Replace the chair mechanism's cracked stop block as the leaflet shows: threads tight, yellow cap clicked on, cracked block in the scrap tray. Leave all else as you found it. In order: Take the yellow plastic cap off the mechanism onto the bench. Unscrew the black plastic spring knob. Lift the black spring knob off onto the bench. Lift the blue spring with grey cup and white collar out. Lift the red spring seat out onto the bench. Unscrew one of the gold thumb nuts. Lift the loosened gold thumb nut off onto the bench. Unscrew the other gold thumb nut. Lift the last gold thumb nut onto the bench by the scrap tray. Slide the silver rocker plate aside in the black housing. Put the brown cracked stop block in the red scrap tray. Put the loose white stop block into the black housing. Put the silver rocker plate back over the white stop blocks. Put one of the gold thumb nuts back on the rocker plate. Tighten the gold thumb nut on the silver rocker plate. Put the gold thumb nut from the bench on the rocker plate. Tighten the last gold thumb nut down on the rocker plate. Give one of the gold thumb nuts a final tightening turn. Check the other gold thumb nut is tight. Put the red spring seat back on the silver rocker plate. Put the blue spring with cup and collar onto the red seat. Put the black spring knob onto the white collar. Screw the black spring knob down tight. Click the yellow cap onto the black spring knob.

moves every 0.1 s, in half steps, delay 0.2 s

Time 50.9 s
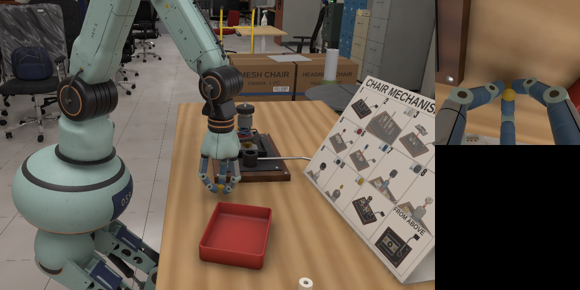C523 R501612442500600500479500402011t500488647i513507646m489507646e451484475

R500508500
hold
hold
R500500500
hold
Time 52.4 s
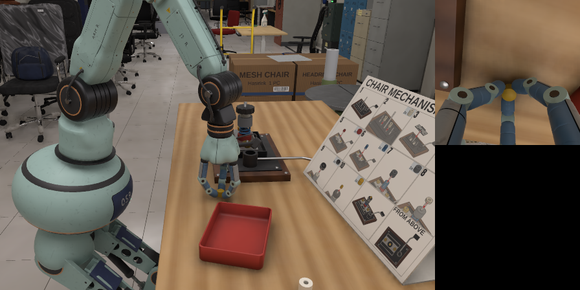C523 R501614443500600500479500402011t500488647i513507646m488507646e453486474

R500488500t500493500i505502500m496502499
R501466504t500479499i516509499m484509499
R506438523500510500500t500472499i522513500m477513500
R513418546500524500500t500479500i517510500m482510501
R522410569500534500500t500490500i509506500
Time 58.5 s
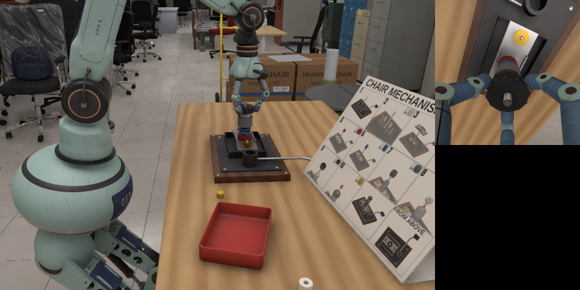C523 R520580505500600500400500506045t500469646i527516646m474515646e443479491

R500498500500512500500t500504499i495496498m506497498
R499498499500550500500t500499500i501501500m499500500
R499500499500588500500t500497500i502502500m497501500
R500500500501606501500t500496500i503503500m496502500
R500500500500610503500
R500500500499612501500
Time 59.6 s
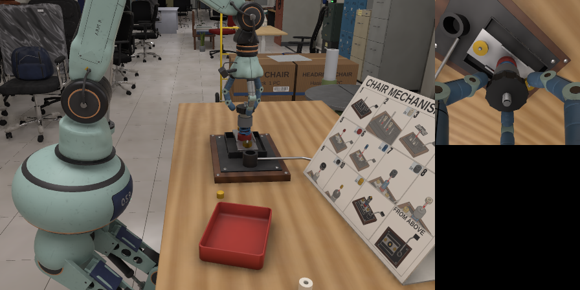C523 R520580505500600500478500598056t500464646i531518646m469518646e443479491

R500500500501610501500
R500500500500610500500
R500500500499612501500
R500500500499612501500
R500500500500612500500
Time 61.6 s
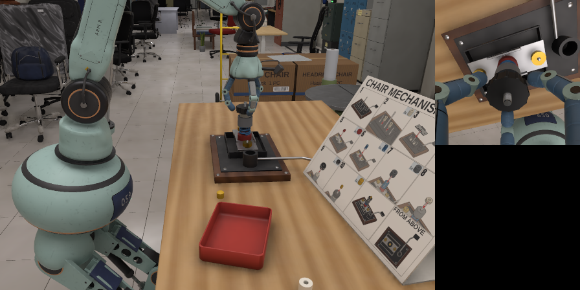C523 R520580504500600500423500436058t500463646i532518646m468518647e443479491

hold
hold
R500500500500498500500t500505500i496498500m504498500
R500500500500496500500
Ri496498500m504498500
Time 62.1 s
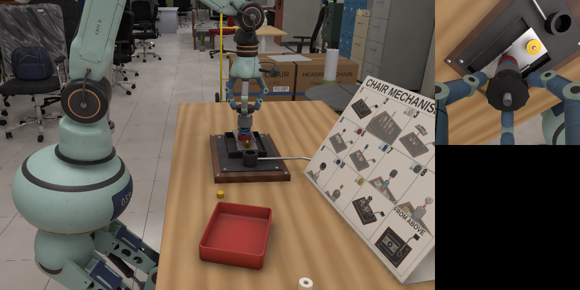C523 R520580505500600500408500461058t500463646i532518646m468518647e443479491

R500500500500496500500t500505500i496498500m504498500
R500500500500492500500t500500501i501500500m504498500
R500500500500482500500t500499500i501500500m501499500
R500500500500444500500t500507497i492495497m508496497
R500500500500404500500t500514495i483490494m516491493
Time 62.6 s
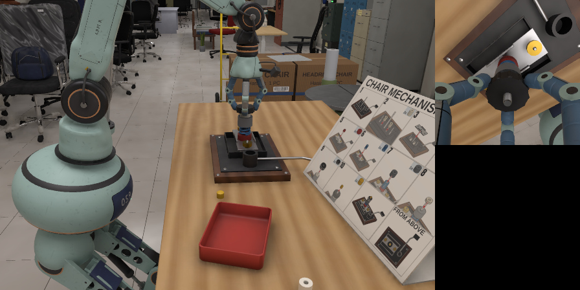C523 R520580505500600500410500457049t500468647i528517647m472516647e443479491

R500500500500384500500t500519493i477487490m522488490
R500498500501382499500t500517494i479487491
R500498500501382499500
R500498500501380499500
R500498500501380499500
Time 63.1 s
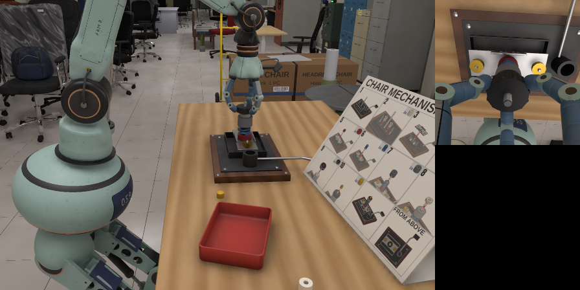C523 R520580505500600500460500408045t500470646i526516646m474514646e443479491

R500498500501382499500
R500498500501382499500
R500498500501382499500
R499498501501382499500
R499498501499382499500
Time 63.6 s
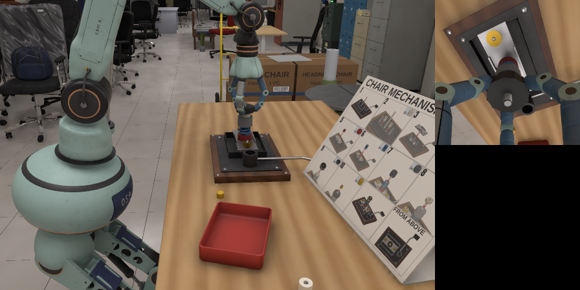C523 R520580504500600500564500423044t500470646i526516646m474514646e443479491

R501498501499382499500
R500498503501382499500
R499498501503382500500
R499498501500382500500i481486491m523490490
R499498501500382500500
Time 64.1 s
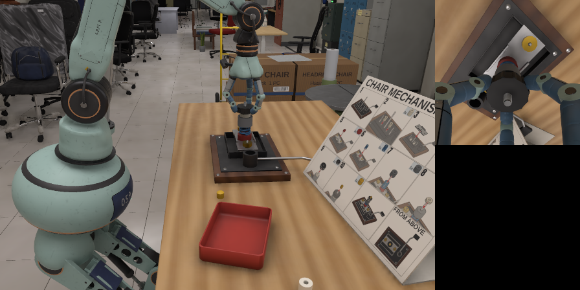C523 R520580504501600500594500534044t500470646i526516646m473514646e443479491

R499498501501384499500
R499498501501380499500
R499498501500380500500
R499498501500380500500
R499498501500382500500
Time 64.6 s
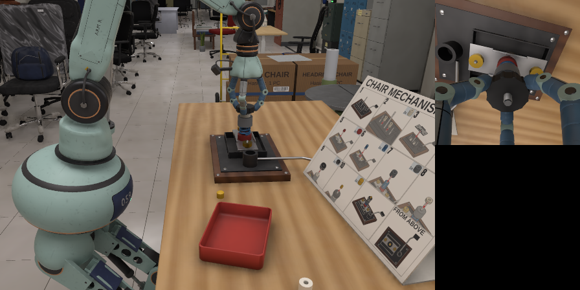C523 R520580504501600500513500599044t500470646i526516646m474514646e442479491

R499498501501384499500
R499498501501382499500
R497498500500382500500
R497498500500390500500
R499500501500428500500
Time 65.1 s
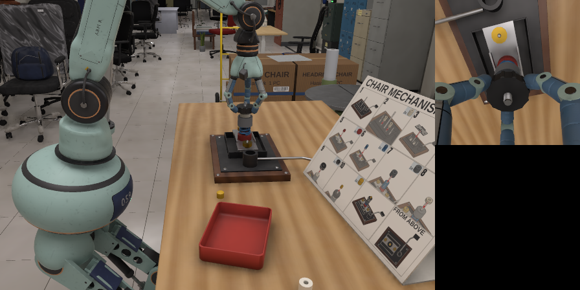C523 R520580505500600500417500555044t500470646i527515646m474515646e443479491

R499500499500476500500
hold
hold
R500498500500502500500t500512496i484490493m516492494
R500498500500512500500t500504499i494496498m506497498
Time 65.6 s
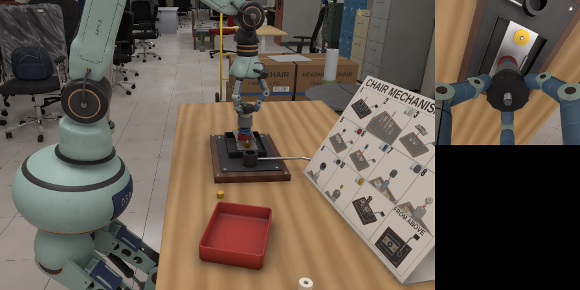C523 R520580505500600500400500505044t500470646i527515646m474515646e443479491

R499500499501550501500t500499500i501500500m499500500
R499500499501588501500t500497500i502502500m497501500
R500500500500606500500t500496500i504503500m496502500
R500500500499610501500t500495500i504503500m495503500
R500500500499610501500t500495500m495503500
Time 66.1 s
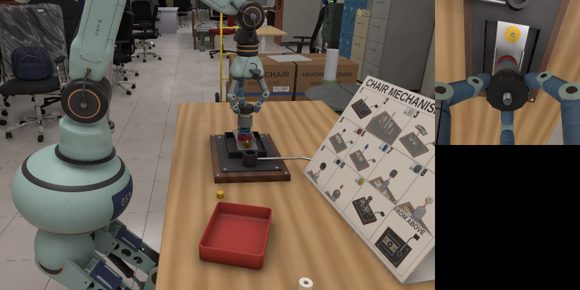C523 R520580505500600500405500531047t500468646i528515646m473515646e443479491

R500500500499612501500t500498500m497502500
R500500500500612500500
R500500500500612500500
R500500500501610501500
R500500500500612503500
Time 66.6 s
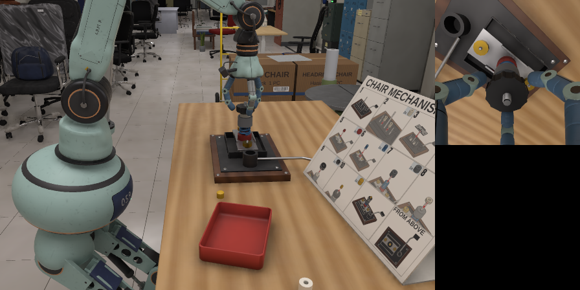C523 R520580505500600500487500599059t500462646i532518646m467519646e443479491

R500500500499612501500
R500500500499610501500
R500500500500610500500
R500500500500612500500
R500500500500610500500
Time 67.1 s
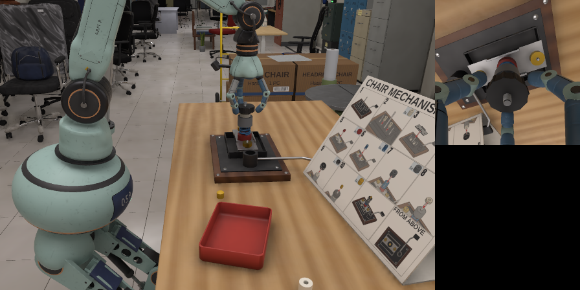C523 R520580505500600500579500562059t500462646i532519646m467519646e443479491

R500500500500610500500
R500500500500610500500
R500500500501610501500
R500500500500610503500
R500500500499610501500
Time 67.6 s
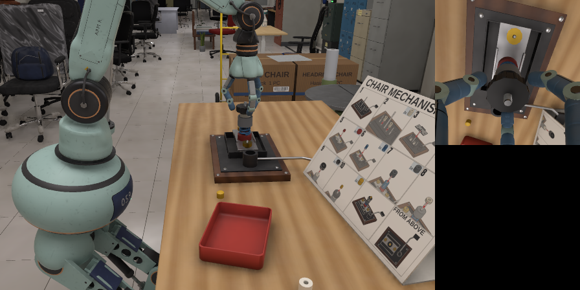C523 R520580505501600500593499463059t500462646i532519646m467519646e442479491

R500500500500610500500
R500500500500610500500
R500500500499612501500
R500500500499610501500
R500500500500610500500
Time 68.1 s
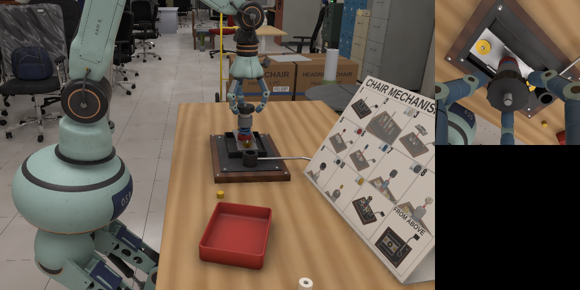C523 R520580505500600500516500401059t500462646i532519646m467519646e443479491

R500500500500610500500
R500500500499612501500
R500500500499604501500
R500500500500564500500
R500500500500522500500
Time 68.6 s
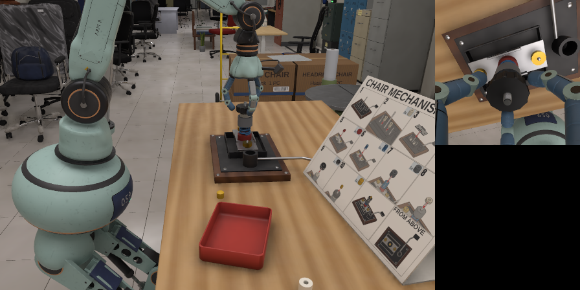C523 R520580504500600500423500436059t500462646i532519646m467519646e443479491

hold
hold
R500500500500498500500t500505500i496498500m504498500
R500498500500496500500
Ri496498500
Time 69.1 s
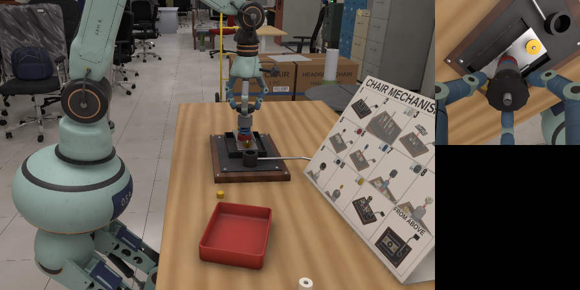C523 R520580504500600500408500460059t500462646i532519646m467519646e443479491

R500500500500496500500t500505500i496498500m504498500
R499500501500494500500i496498500m504498500
R499500501500482500500t500499500i501500500
R500500500500444500500t500504499i495497499m504498499
R500500500501404499500t500511496i486491494m512493495
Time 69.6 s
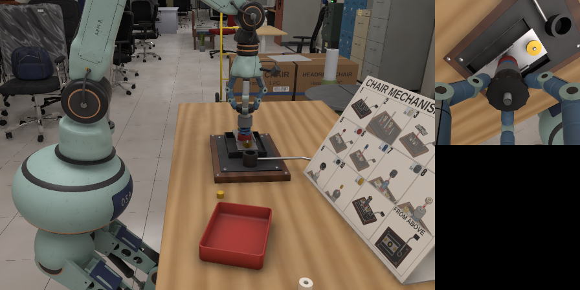C523 R520579505500600500410500457049t500468647i529517647m472516646e443479491

R500500500501386499500t500518494i479487491m520489491
R500500500501382499500t500517493i479487490m521488490
R500500500501380499500t500516494m520489491
R500500500501382499500
R500498500500382500500
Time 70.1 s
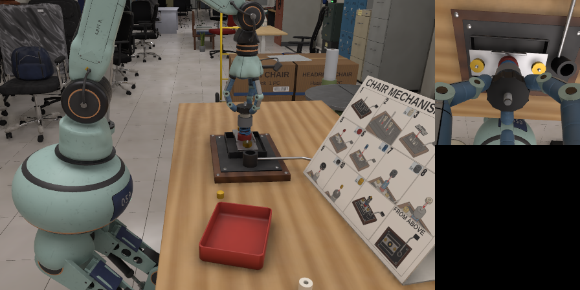C523 R520580505500600500471500404045t500470646i526516646m474515646e443479491

R500498500499382499500
R500500500501382499500
R500500500501382499500
R500498500501382499500
R501498501501382499500
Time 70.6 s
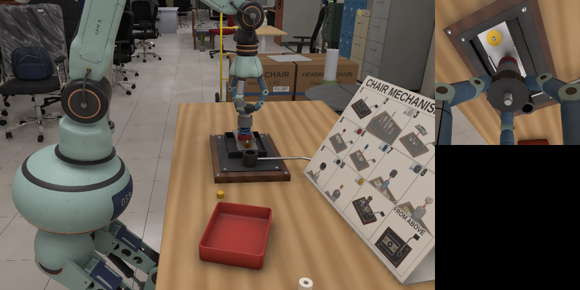C523 R520579504500600500572500431044t500470646i526517646m474515646e443479491

R501500501500382500500i480486491m521490491
R499500501500382500500
R499498501501382499500
R499498501501380499500
R499500501501382499500
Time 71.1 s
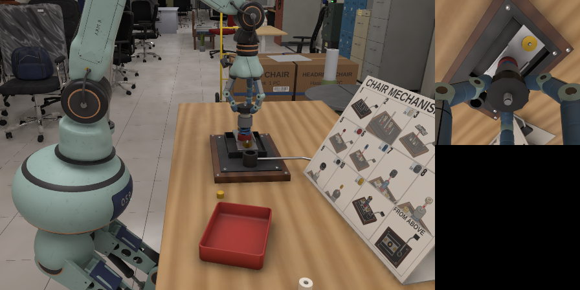C523 R520579504500600500597500522044t500470646i526516646m474514645e443479491

R500500503500380500500
R499500501500382500500
R499500501500380500500
R499500501501382499500
R499500501501382499500
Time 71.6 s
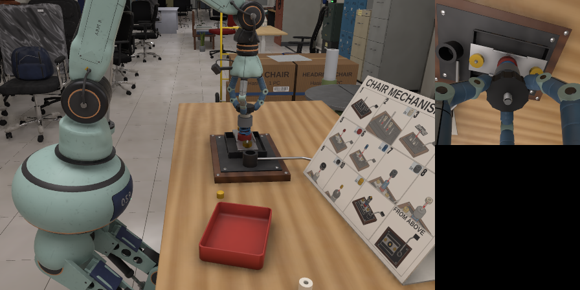C523 R520579504500600500513500599044t500470646i526516646m474514646e443479491

R499500501500380500500m521491491
R499500501500382500500
R499500501500382500500
R497500500501388499500
R497500500500430500500
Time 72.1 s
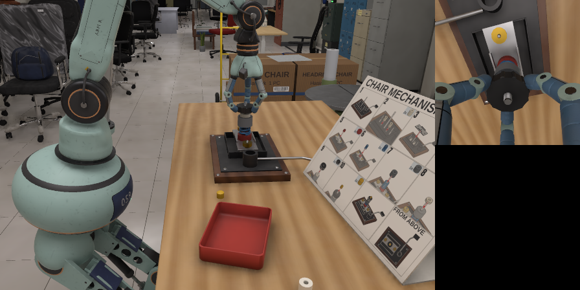C523 R520579505500600500417500556044t500470646i526516646m474515645e443479491

R500500500500474500500
hold
hold
R497500500501504501500t500512496i484490494m516493494
R497500500501512501500t500504499i495497499m506498499
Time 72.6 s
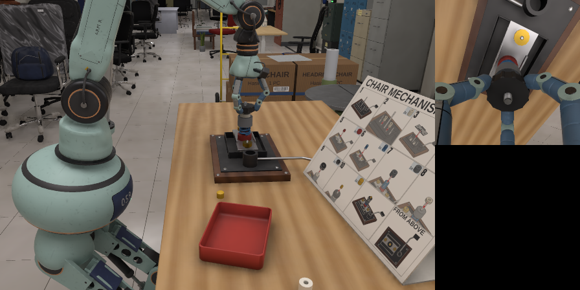C523 R520579505500600500400500505044t500470646i526516646m474515645e443479491

R500500500500548500500t500499500i501501500m499501500
R500500500499588501500t500497500i502502500m497501500
R499500499499608501500t500496500i503503500m496502500
R499500499500610500500
R500500500500610500500t500498500m497501500
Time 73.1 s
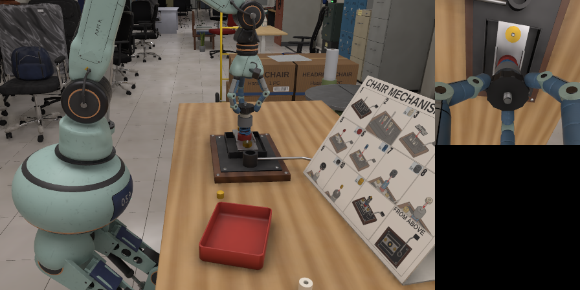C523 R520579505500600500408500540049t500467646i529516646m473516646e443479491

R500500500500610503500i502501500m498501500
R501500501500610503500t500498500m498501500
R500500500500610500500
R500500500500612500500
R500500500499612501500
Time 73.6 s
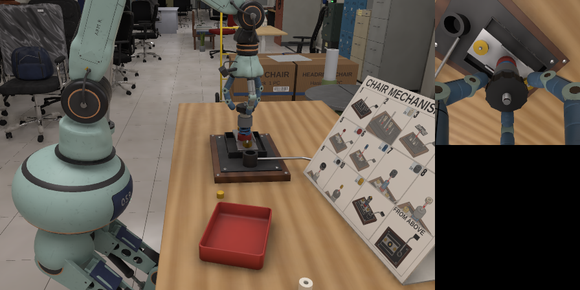C523 R520579505500600500487500599056t500464646i532519647m469518646e443479491

R500500500499612501500
R500500500500610500500
R500500500500608500500
R500500500501610501500
R500500500501610501500
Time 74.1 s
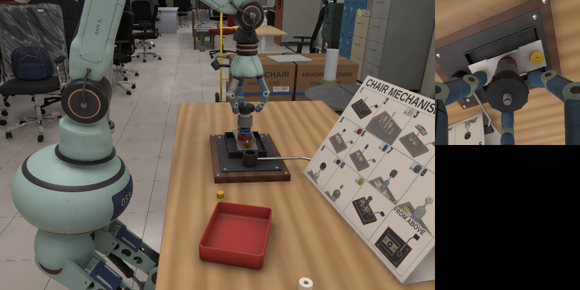C523 R520579505500600500579500561058t500463646i532519647m468518646e442479491

R500500500499612501500
R500500500499610501500
R500500500500610500500
R500500500500612500500
R500500500500610500500
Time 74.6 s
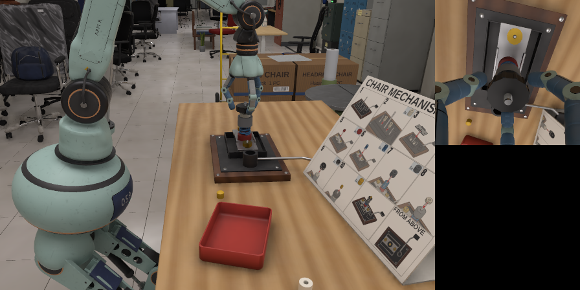C523 R520579505500600500596500473058t500463646i532519647m468518646e442479491

R500500500499610501500
R500500500499610501500
R500500500500610500500
R500500500500612500500
R500500500500612500500
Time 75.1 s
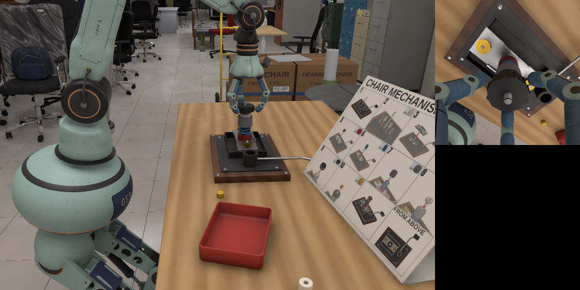C523 R520579505500600499516499401058t500463646i532519647m468518646e443479491

R500500500500610500500
R500500500499610501500
R500500500499602501500
R500500500500566500500
R500500500500522500500
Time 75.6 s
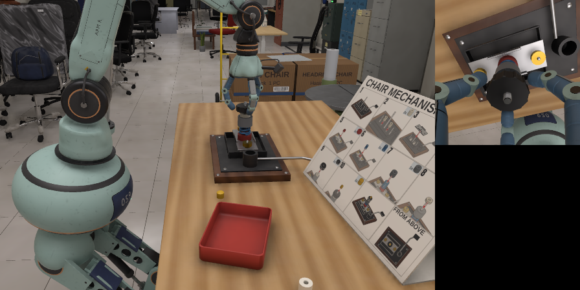C523 R520579504500600500424500436058t500463646i532519647m468518646e443479491

hold
R500500500500500500500
Rt500504500i496497500m503498500
R500500500500498500500
R500500500500496500500t500504500i496497500
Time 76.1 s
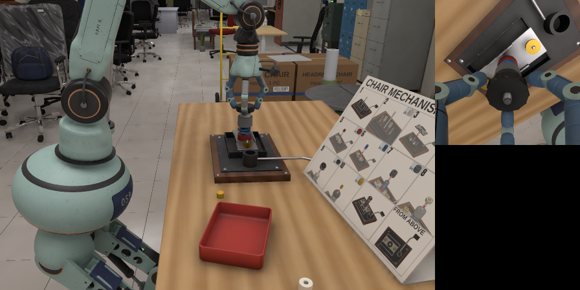C523 R520579504500600500408500461058t500463646i532519647m468518646e443479491

R500500500500496500500t500504500i496498500m503498500
R500500500500496500500t500504500i499500500m503498501
R500500500500494500500t500499500m503498501
R499500501500482500500t500503499i495497498m504498499
R499500501500444500500t500510497i486491495m512494495
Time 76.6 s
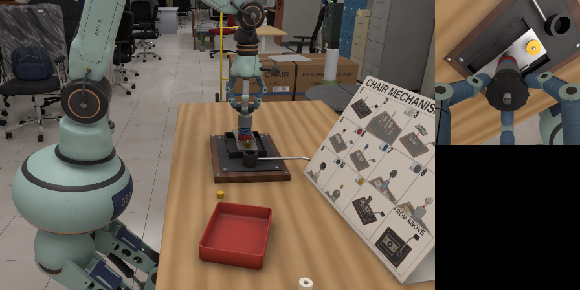C523 R520579504500600500409500458050t500467647i528517647m472516647e443479491

R500500500501404499500t500517494i479486491m519490491
R501500501501386499500t500518494i478485490m520490491
R501498501501382499500i479484490
R501498501500382500500
R500498500500384500500
